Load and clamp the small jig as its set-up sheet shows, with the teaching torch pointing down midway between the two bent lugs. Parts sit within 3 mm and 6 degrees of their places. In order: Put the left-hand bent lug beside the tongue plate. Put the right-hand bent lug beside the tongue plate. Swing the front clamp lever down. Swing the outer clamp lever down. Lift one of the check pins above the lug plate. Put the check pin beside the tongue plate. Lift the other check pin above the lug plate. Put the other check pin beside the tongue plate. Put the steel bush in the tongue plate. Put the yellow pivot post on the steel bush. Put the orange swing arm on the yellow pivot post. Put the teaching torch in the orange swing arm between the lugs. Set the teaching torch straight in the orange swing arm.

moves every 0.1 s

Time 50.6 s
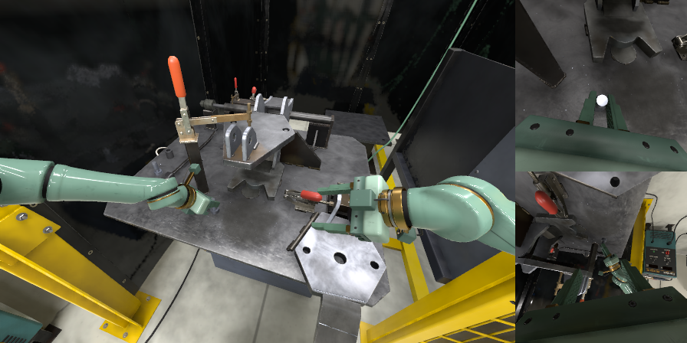C541 R534588316431557545472536411070e626556244 L464633358539577551579500439019e389552300 E517541

L500476495e494485496
L503470490498498498500
L507470485495495496500
L513474479491491493500
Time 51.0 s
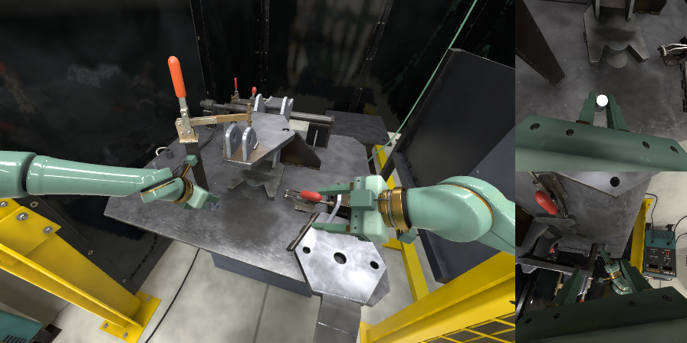C541 R534588316431557545472536411070e626556245 L465622354540578549581495442019e386546297 E517541

L517479473487487489500
L520484468484485487500
L522487467483483486500
L523488469483483485500e502500502
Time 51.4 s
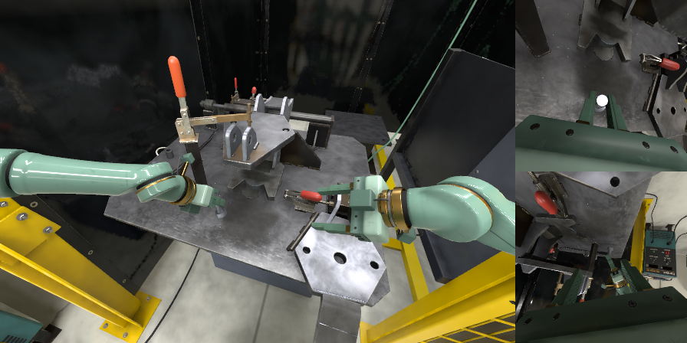C541 R534588316431557545472536411070e626556245 L473614341544580541589469466019e385546296 E517541

L524489471483483485500
L525489474482483485500
L526488478482484485500
L527487483483484485500
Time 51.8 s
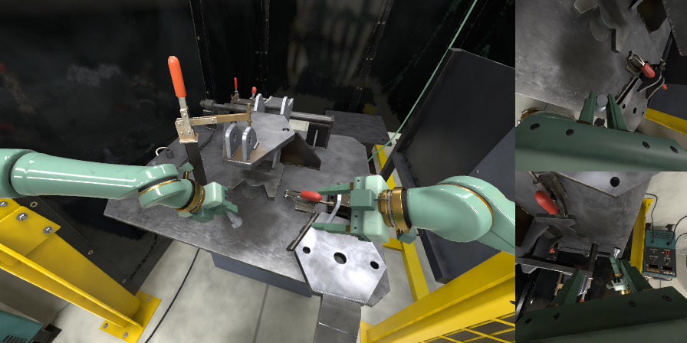C541 R534588316431557545472536411070e626556245 L484609330553579532583444500019e387547298 E517541

L528486487482484485500
L529485491482485485500e511504510
L529485495482485485500e512504510
L529484499483485484500e512507509
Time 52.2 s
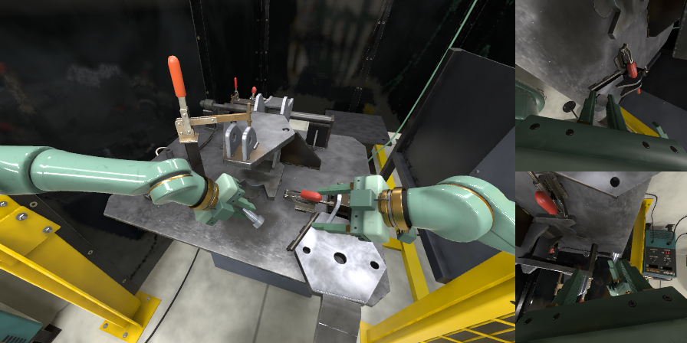C541 R534588316431557545472536411070e626556244 L497604326563574525565433535019e392549302 E517541

L530484501483485484500
L531484503482485484500
L529484504483486485500
L521487503488489489500
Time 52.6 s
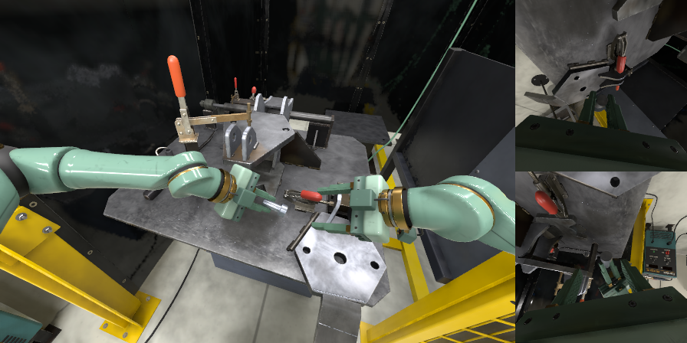C541 R534588316431557545472536411070e626556244 L510597327574564522538434565019e398554306 E517541

L514490501492493492500
L508494500496496495500
L503497500498498498500
hold
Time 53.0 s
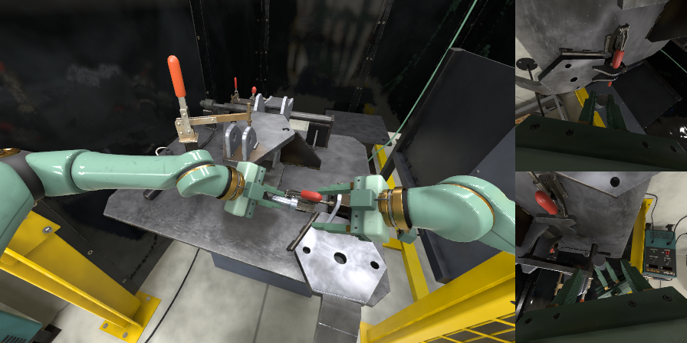C541 R534588316431557545472536411070e626556244 L514594328577560522527438573019e400557307 E517541

hold
L500499499
L500499499500500499500
hold
L500499500
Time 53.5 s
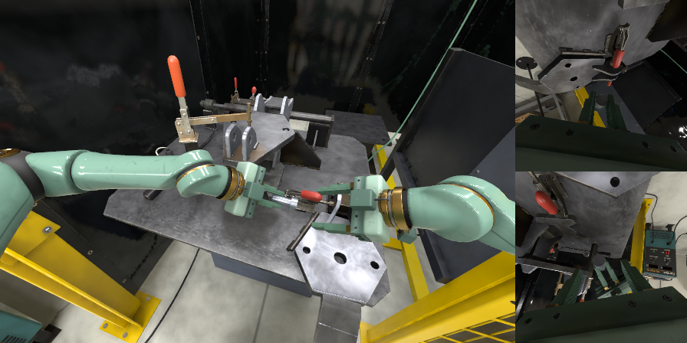C541 R534588316431557545472536411070e626556244 L514594328577560522527438573019e400557307 E517541

R498500500
R492502506
R486504511e489500517
R483506513500500499500
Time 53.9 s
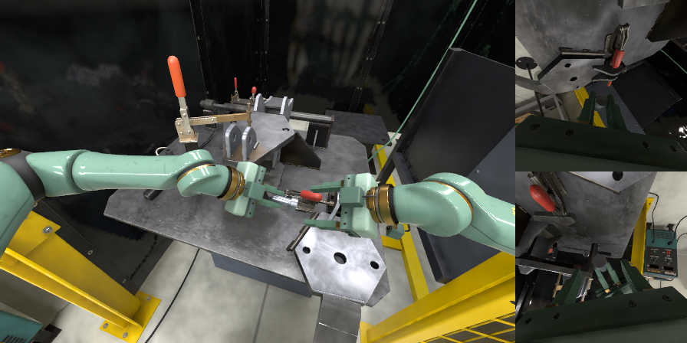C541 R530589320431557545472536411070e623557248 L515594328577560522527438573019e400557307 E517541

R483508512
R485510510
R487510509
R487510507
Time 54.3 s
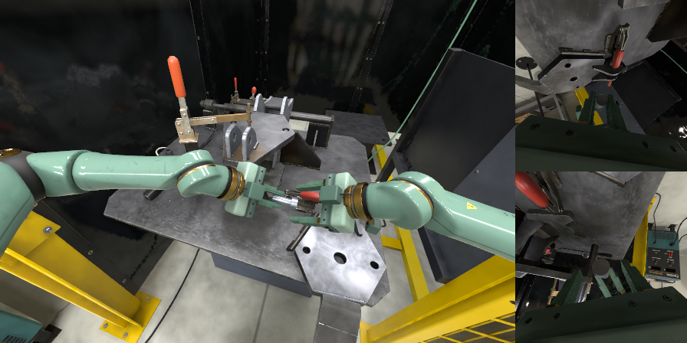C541 R523594324431558544473536411070e618560255 L515594328577560522527438573019e401557307 E517541

R489509506
R494504503
R498500501
hold
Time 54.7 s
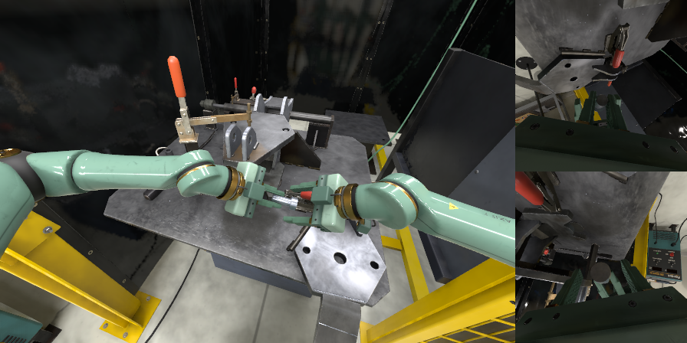C541 R521596326431558545472536411070e615561258 L515594328577560522527438573019e400557307 E517541

R500500499500500500460
R500500499500500500460
R500499499500500500460
R500499499500500500469
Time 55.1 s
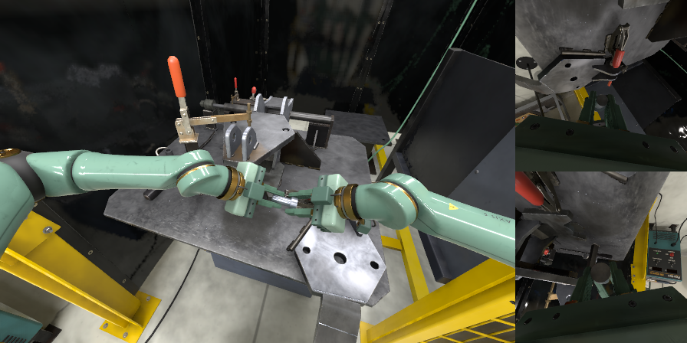C541 R521596326431558545472536411031e615562258 L515594328577560522527438573019e401557307 E517541

hold
hold
L500500499500500500531
hold
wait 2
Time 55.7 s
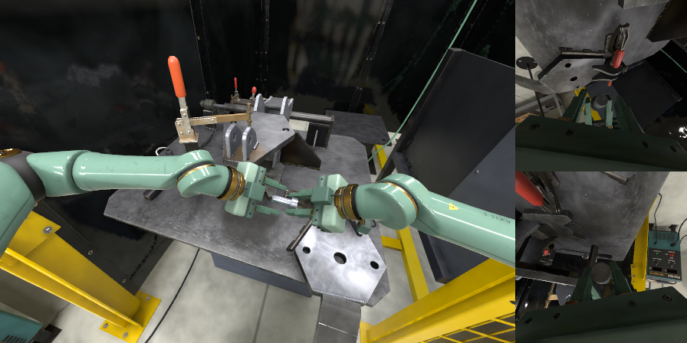C541 R521596326431558544472536411031e615562258 L515594328577560522527438573050e401557307 E517541

R504495497 L495496498
R511489493501499500500 L487489496
R518488489503497497500 L479483494501501501500
R523492488507493493500 L473481492503503501500e475481484
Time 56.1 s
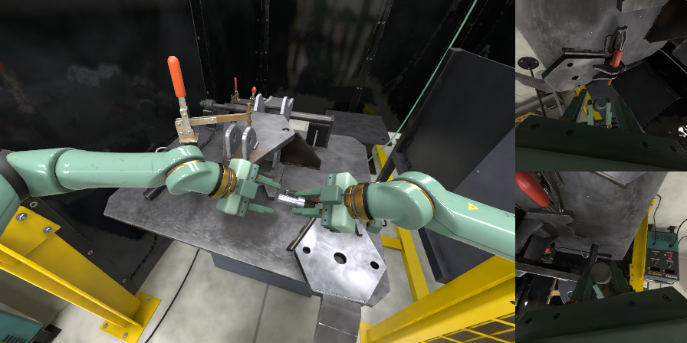C541 R525593323432558544475538411031e619559254 L509590326577560522528437573050e395554305 E517541

R525497489510489489500 L474485493507506502500
R525502491513486485500e513483486 L479493495512511505500
R525506492514484483500 L484500497516515507506
R524506492515484483500 L487504498518516508500
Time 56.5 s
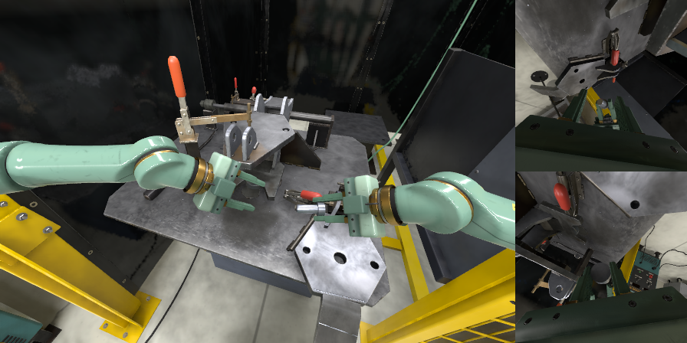C541 R536594319436564542502557418031e624553248 L500587324576561521542429556055e387548298 E517541

R523507493515484483500 L490506499519517508506
R523507494514484483500 L492507499519517508500
R522508494514484483500 L493507500519517508504
R522507494515484483500 L494507500520517508500
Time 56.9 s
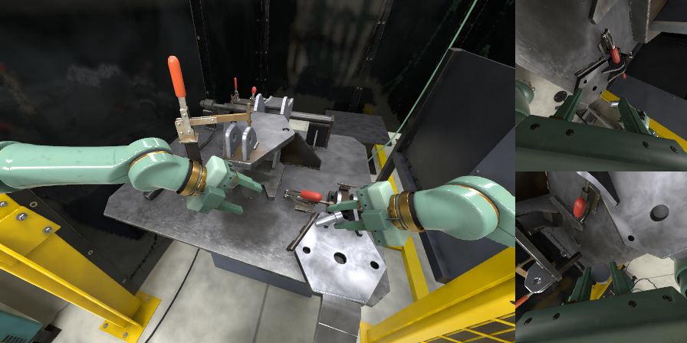C541 R546597316443570543537568437031e628549243 L496590324574564520561424521065e385547296 E517541

R522507493515484483500 L494508500519517509503
R522508493515484483500 L494508501519517509500
R522508494514485483500 L495508501519517508504
R521508494514485483500e505492488 L495508501519517508500
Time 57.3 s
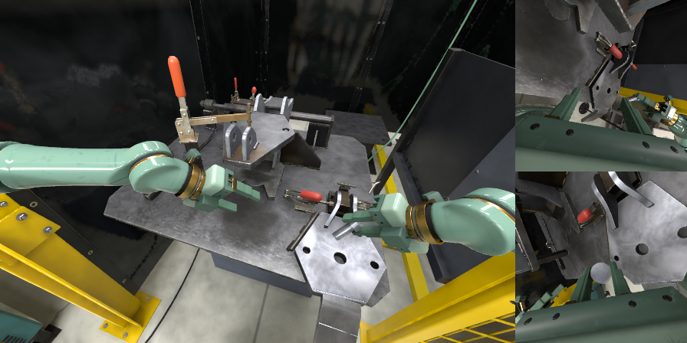C541 R556601313451574546567566465031e630547236 L494594324571568521571432482072e385546296 E517541

R521507494515484482500 L495509501520517508503e501494501
R521507494515484482500 L496508501520517508500e500495501
R520507494514484483500 L496508500519517508503
R520507494514485483500 L495509501519517508500
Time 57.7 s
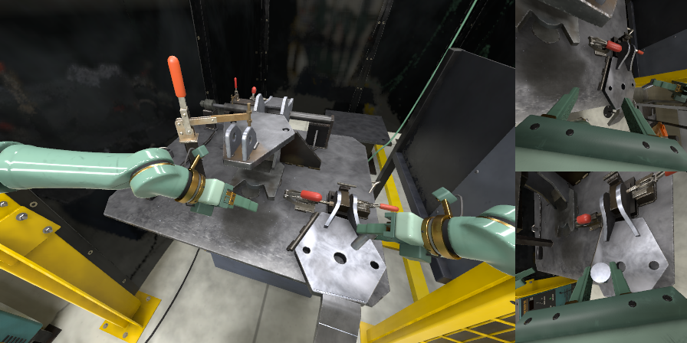C541 R565605311459575552587549498031e633545230 L492598325568570523568452445078e385545297 E517541

R520508494514485483500 L495509501519517508500
R519509494514484483500 L495509501519517508500
R519510495514484483500 L495509501519516508500
R518512495514485483500 L495508502518516508500
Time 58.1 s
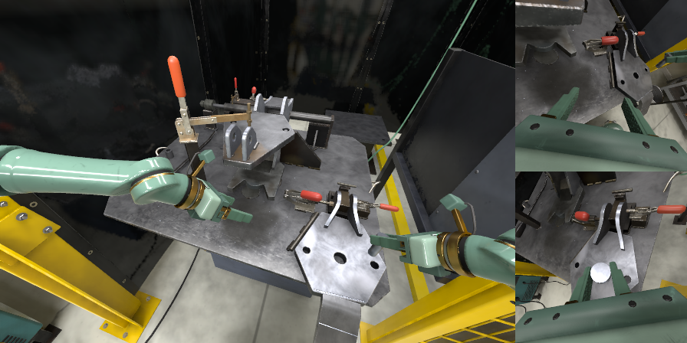C541 R573609309466573560594522528031e635546223 L490602326566571527555480419078e385545296 E517541

R516516495512487485500 L495508501515514507503
R513520495509490489500 L497506501511510504500
R508521497506494494500 L498504500507505502500
R502520498 L498501500503502501500
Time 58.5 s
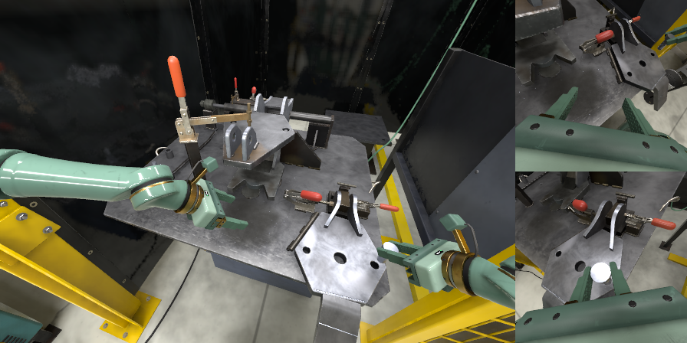C541 R579617307468569565590500544031e635549219 L488605326565571529542499409081e385545296 E517541

R500515499 L499500500501501501500
R500507500
R500502500
L500499499
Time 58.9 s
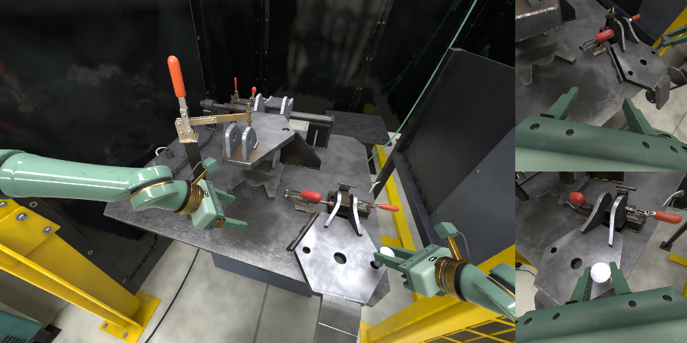C541 R579622307468569565590500544031e635552220 L488605326564571529541500409081e385545296 E517541

R500500499
hold
hold
hold
R499500500
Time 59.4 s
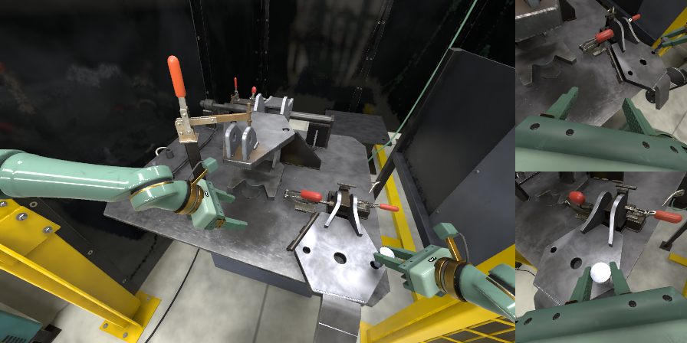C541 R579622307468569565590500543031e635552220 L488605326564571529541500409081e385545296 E517541

R499502501501500499500
R499503501e500499503
R499504500e499500504
R500504500
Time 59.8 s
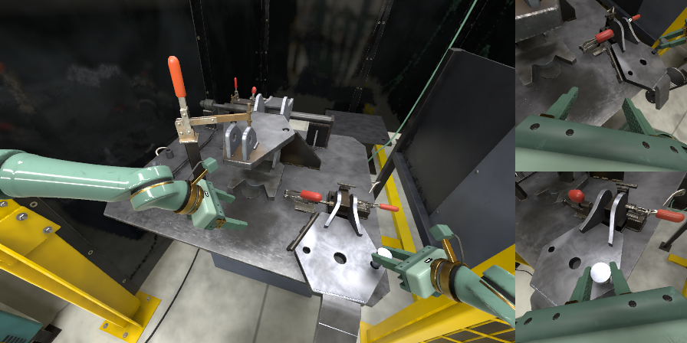C541 R579624308469569566590499543031e634553221 L488605326564571529541500409081e385545296 E517541

R500504500
R500504499
R499504499
R499504500
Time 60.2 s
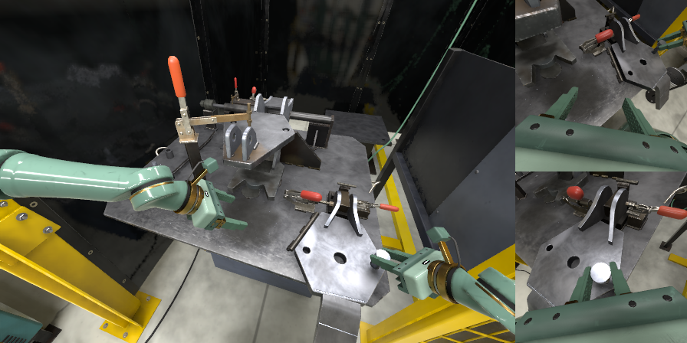C541 R579626308469569566590499543031e634554222 L488605326564571529541500409081e385545296 E517541

R500505499e499508498
R500505499e499509496
R500504499501499501500e499507497
R500504499e499505499
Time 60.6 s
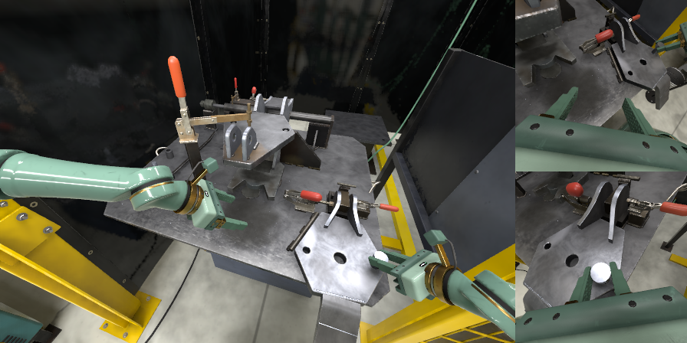C541 R579629308468568566590499544031e634557221 L488605326564571529541500409081e385545296 E517541

R500505499500500500500e499506499
R499504500e499506499
R499504500e499506499
R500503499
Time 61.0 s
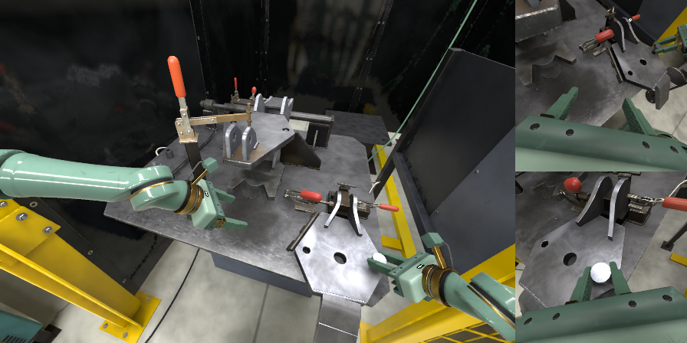C541 R579631308468569566590499544031e633560220 L488605326564571529541500409081e385545296 E517541

hold
hold
R500500500500500500524
hold
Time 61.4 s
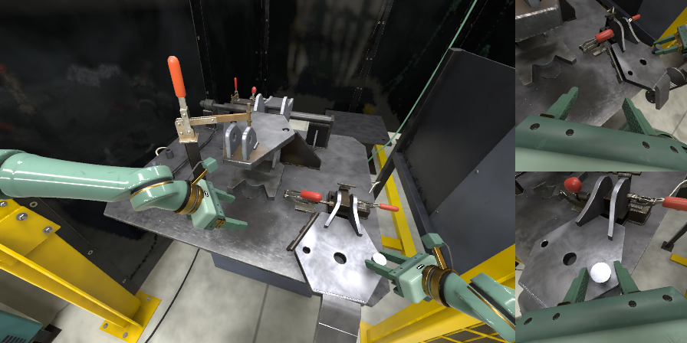C541 R579631308468568566590499544055e633560220 L488605326564571529541500409081e385545296 E517541

hold
hold
R501494495 L495500504500498500494
R505485489 L487502512500494500500
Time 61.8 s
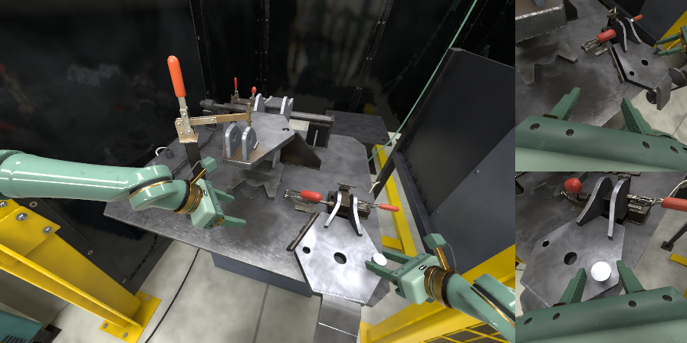C541 R579629306468568566590499544055e633559219 L486605328564571531543500410075e384545295 E517541

R508475483499501501500 L476503521500489500490e491498489
R508468479 L467505530500484500500
R502465482497504504500 L459506537500481501489
R492468489492510510500 L455507540500479501500
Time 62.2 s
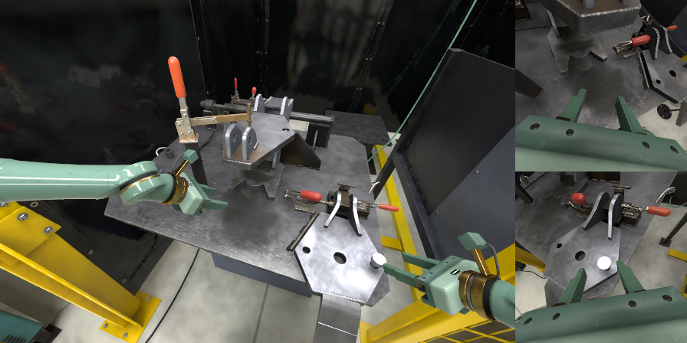C541 R581616299469569565592505539055e636552209 L471608342554571545564500423054e380546290 E517541

R482472499489514514507 L454508541500478500489
R476477505487516516500 L453508541501478500500
R473480509486518518508 L451508540501478501500
R472484511486518518500 L451507538501478501500
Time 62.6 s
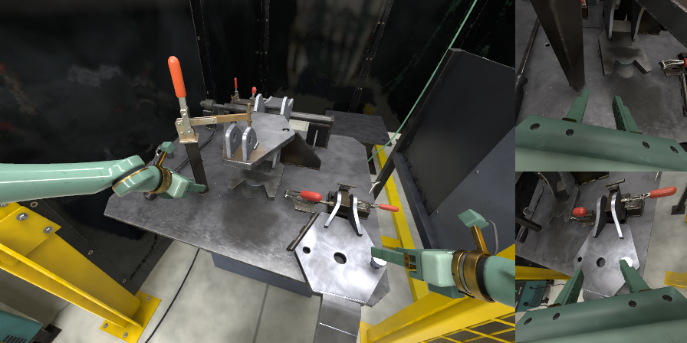C541 R571606301466573559593535511065e636551215 L450611360536571560586500448043e377547286 E517541

R471486512486518518504e496500532 L450507537501478500500e500499500
R471487512486517518500 L450508535502479500500
R471486512486517518500 L449507535502479500500
R471486512486517518500 L448508532502479500500
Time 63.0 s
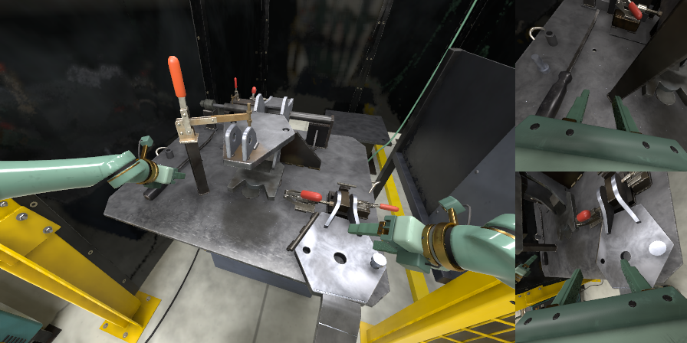C541 R558601307460575552579557477069e633551228 L428615375516570570598500478043e377547286 E517541

R471487513486517518500 L448508531502479500500
R471488513486517518500 L448508531503479500500
R471489512486517519500 L449508530503480501500e509503512
R471489512486516519500 L451507528502481500500e511503514
